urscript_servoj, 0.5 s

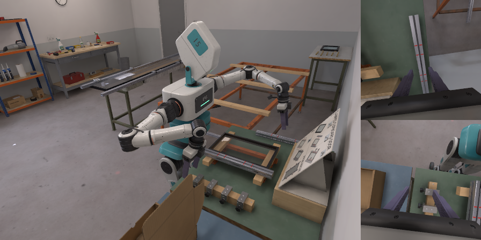R joints 104 85 -94 125 -75 106 -138, 280 -371 148, -21 0 -98, 0 100 0, 80. L joints 108 56 -111 91 -86 74 -146, 546 348 122, 20 0 -98, -1 100 0, 52. Torso joints 376. Base. Camera 772 -1075 880, -53 71 -47, 81 58 -5
servoj([1.8155, 1.4899, -1.6421, 2.1856, -1.3146, 1.8558, -2.4118]) # right
rq_move(95) # right
servoj([1.8916, 0.9857, -1.9437, 1.5863, -1.5079, 1.2933, -2.5562]) # left
rq_move(152) # left
set_torso([0.376])
set_base([0.000, 0.000, 0.0000])

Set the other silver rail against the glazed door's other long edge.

servoj([1.7882, 0.9567, -1.9607, 1.5375, -1.5568, 1.1887, -2.5574]) # left
set_base([0.000, 0.000, 0.0001])
